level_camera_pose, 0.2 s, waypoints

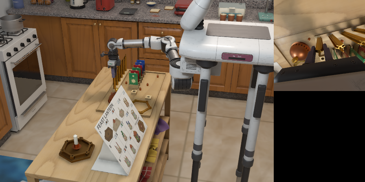R -170 1047 2086, 0 100 0, 24 0 97, 26. Base. Camera 1181, -1 49 87, 100 2 0
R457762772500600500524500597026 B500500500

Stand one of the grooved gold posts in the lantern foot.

R457758772500600500524500597000
